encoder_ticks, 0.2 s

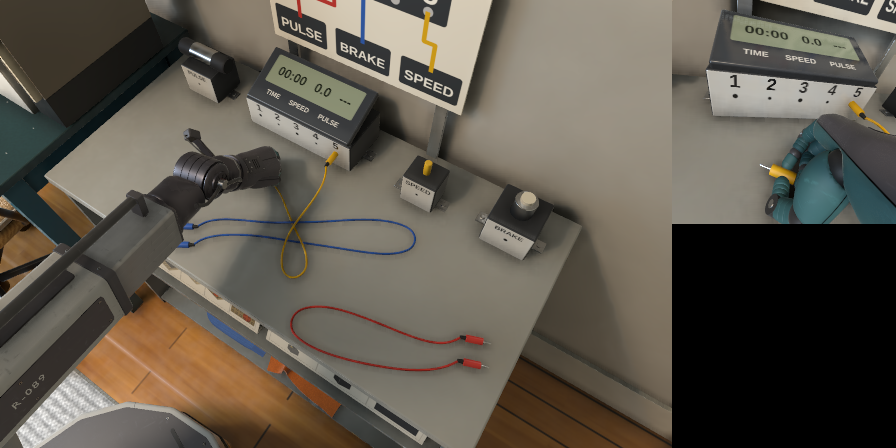R joints -25 79 106 -5 -36 47, 698 323 -3, 7 43 -90, 99 -17 -1, 0, tips 17 34 104, 19 57 104, 6 36 86, -9 31 78, -18 32 70. Torso joints 495. Base. Camera 472 -284 827, 29 42 -86, 79 -61 -3
1766,2950,106,1987,1640,2578,0,17,34,104,19,57,104,6,36,86,-9,31,78,-18,32,70,495,0,0,2048

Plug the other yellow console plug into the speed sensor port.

1766,2948,107,1987,1642,2579,0,17,36,102,19,55,102,6,36,85,-9,31,77,-17,32,69,495,0,0,2048
